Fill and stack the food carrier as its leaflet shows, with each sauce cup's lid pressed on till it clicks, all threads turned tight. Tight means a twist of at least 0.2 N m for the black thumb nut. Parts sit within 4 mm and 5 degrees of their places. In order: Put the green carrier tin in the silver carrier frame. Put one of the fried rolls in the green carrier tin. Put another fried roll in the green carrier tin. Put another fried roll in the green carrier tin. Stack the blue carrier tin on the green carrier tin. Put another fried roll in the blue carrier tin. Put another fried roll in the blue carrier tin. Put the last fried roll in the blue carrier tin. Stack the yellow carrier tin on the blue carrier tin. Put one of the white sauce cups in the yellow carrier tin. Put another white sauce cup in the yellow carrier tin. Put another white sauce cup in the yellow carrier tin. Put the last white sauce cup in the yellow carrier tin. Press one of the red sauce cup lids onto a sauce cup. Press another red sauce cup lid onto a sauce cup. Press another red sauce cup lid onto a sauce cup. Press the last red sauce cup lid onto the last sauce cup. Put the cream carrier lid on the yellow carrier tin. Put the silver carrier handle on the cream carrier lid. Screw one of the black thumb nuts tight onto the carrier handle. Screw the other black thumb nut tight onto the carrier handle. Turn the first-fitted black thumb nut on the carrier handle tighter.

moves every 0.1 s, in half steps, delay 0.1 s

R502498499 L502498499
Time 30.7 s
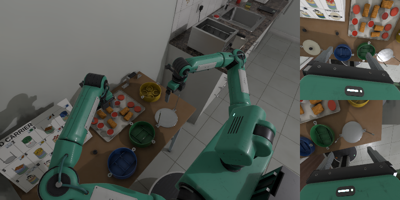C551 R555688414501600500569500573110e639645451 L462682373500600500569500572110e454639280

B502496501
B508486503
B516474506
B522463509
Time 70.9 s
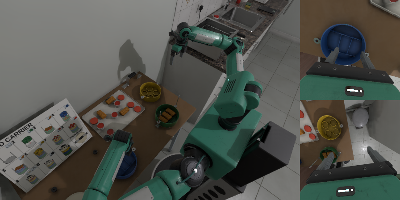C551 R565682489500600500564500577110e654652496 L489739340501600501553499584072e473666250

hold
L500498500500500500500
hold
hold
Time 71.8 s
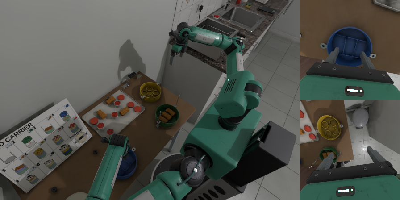C551 R565682489500600500564500577110e654652496 L486740337500600500559500581072e475667246

hold
hold
hold
L502498499501500502495
hold
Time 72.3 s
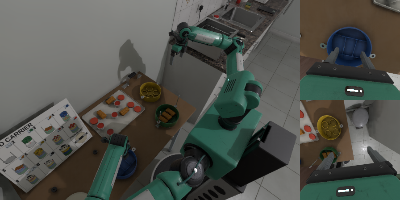C551 R565682489500600500564500577110e654652496 L486740338500600500559500581070e475668246

hold
hold
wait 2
L495518504498506501500
L491538504497512500500
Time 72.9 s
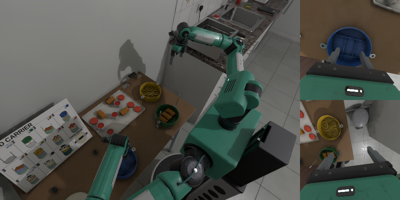C551 R565682489500600500564500577110e654652496 L486740338500600501559500581067e475668246

L494550502
L498552501
L502546499
L502536499
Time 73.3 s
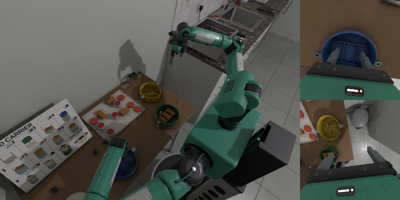C551 R565683489500600500564500577110e654652496 L485751338500600499563500578067e473669250

L502520499
L502506499
hold
hold
L502498499500500500460
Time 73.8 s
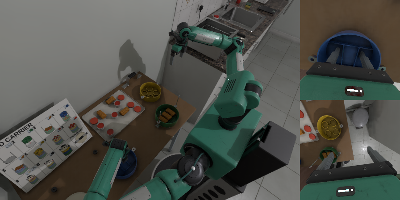C551 R565682489500600500564500577110e654652496 L485755338500600499563500578067e472671251

L502498499500500500460
L502498499501500502460
L502498499501500502460
L502494499500500500490
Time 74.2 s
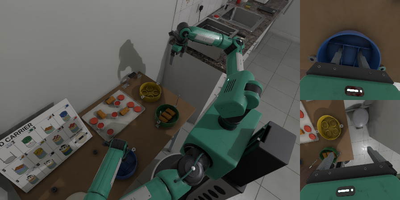C551 R565682489500600500564500577110e654652496 L485755338500600500563500578049e472671251

L503470500500500500490
L502438503500500500490e505480496
L507410510e503472500
L515394519e497466510
